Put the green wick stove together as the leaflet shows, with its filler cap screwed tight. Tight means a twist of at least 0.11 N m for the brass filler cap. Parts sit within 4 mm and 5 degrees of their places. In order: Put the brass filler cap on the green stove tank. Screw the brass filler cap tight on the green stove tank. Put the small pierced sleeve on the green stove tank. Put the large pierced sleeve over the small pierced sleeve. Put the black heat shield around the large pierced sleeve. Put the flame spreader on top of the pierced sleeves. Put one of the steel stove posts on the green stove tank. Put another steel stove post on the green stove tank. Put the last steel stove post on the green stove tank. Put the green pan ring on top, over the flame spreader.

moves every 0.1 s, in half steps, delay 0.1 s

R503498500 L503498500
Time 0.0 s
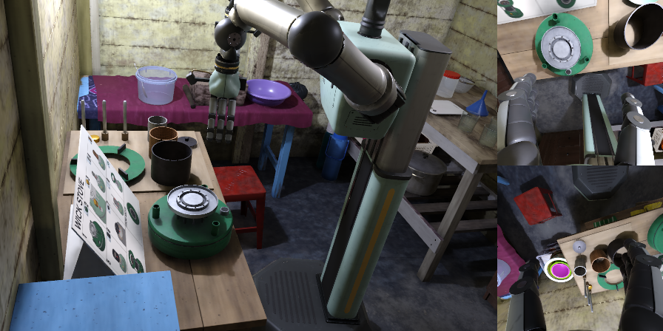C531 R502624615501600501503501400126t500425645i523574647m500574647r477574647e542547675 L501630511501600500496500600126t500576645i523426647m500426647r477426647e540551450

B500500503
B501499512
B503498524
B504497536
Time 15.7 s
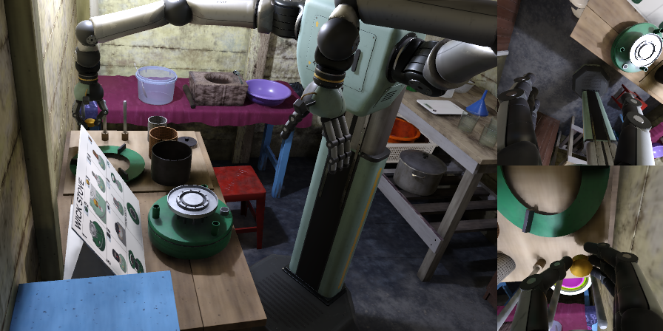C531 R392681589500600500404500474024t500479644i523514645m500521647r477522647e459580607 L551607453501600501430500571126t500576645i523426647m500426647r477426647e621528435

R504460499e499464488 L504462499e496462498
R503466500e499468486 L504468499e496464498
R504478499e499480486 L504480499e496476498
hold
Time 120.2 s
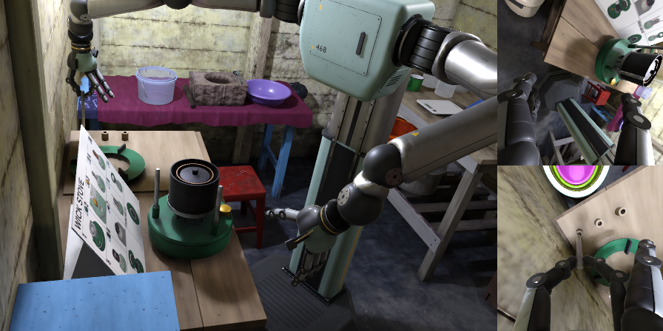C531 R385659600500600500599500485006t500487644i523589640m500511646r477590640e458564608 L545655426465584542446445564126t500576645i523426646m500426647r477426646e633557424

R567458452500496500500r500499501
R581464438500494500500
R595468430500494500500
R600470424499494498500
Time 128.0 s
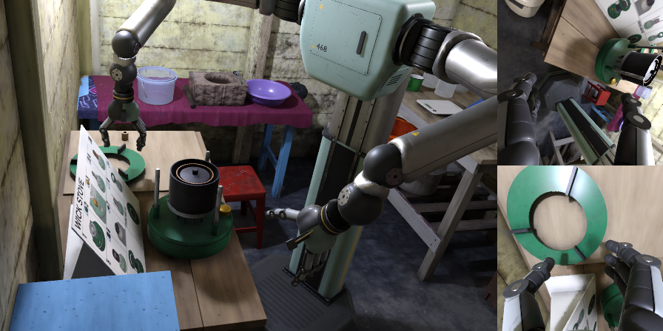C531 R424681555501600500597499524077t500451645i523546647m500546647r477546647e458566605 L545655426465584542446445564126t500576645i523426646m500426647r477426646e633557424

R454538526e501538482
R465532520500498503500
R478526515
R488518507
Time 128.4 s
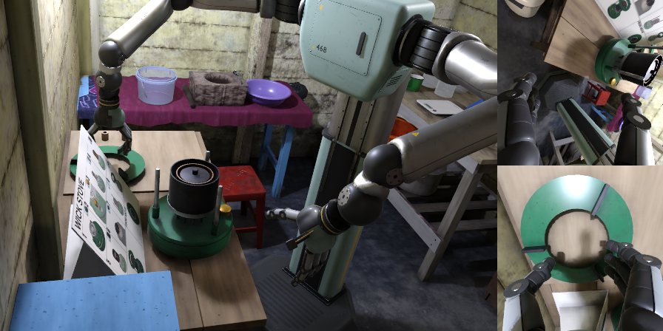C531 R415689560500600500597500526078t500451645i523547647m500546647r477547647e458572602 L545655426465584542446445564126t500576645i523426646m500426647r477426646e634557424

R495508504
R501502502
hold
hold
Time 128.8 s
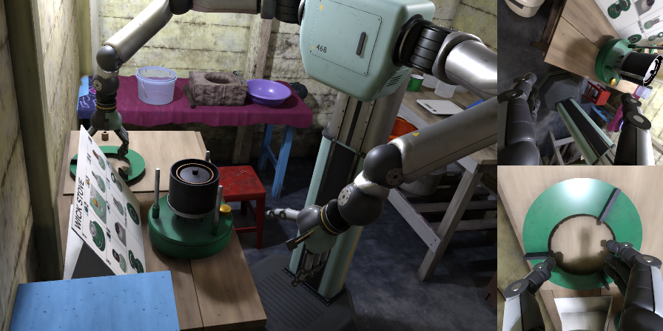C531 R414692561500600500597500526078t500451645i523547647m500546647r477547647e458573601 L545655426465584542446445564126t500576645i523426646m500426647r477426646e634557424

hold
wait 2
R503496498
hold
R503498500
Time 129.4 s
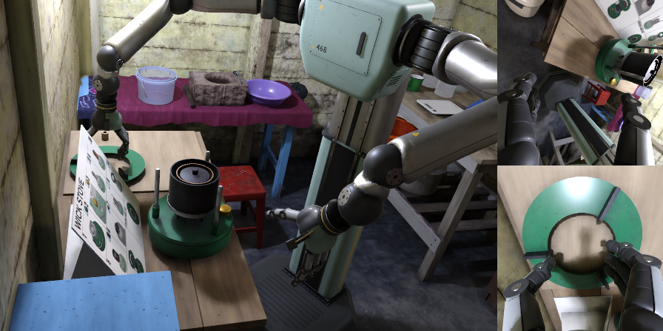C531 R414691560499600500597501526078t500451645i523547647m500546647r477547647e458573601 L545655426465584542446445564126t500576645i523426646m500426647r477426646e633557424

hold
hold
R501514502
R500532503
R501542502
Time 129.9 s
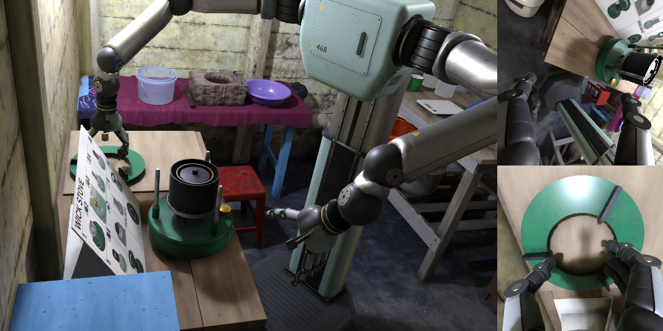C531 R414695560500600500597500526078t500451645i523547647m500546647r477547647e458576600 L545655426465584542446445564126t500576645i523426646m500426647r477426646e633557424

R501546502
R503538500
R503524500
R503510500
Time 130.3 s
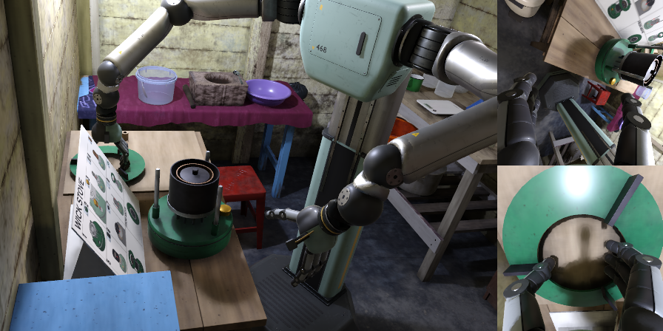C531 R413703560500600500597500526077t500451645i523547647m500546647r477547647e459581596 L545655426465584542446445564126t500576645i523426646m500426647r477426646e633557424

hold
R501498502
hold
Rt500498500i500502500m500502500r500502500
Rt500494500i500505500m500506500r500505500
Rt500489500i500509500m500509500r500508500
Rt500484499i500511500m500511500r500511500
